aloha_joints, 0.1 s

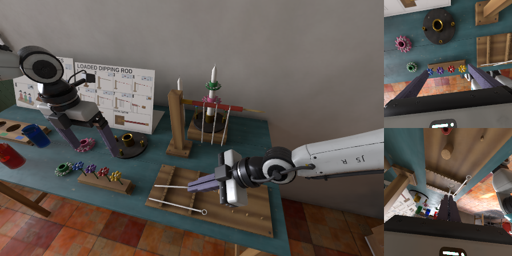R joints 104 23 -133 113 -67 7 140, 376 66 89, 1 70 -71, -97 -15 -16, 3. L joints -30 117 21 112 108 -71 31, 395 384 170, 0 0 -100, 0 -100 0, 128. Torso joints 387. Base. Camera 150 19 553, 71 16 -68, 22 -98 0
[-0.526, 2.044, 0.365, 1.957, 1.885, -1.235, 0.542, 1.00, 1.819, 0.396, -2.315, 1.968, -1.170, 0.120, 2.440, 0.02, 0.387, 0.000, 0.000, 0.000]

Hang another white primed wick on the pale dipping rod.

[-0.525, 2.043, 0.364, 1.957, 1.885, -1.236, 0.541, 1.00, 1.692, 0.619, -2.089, 1.973, -1.233, 0.376, 1.942, 0.00, 0.387, 0.000, 0.000, 0.000]
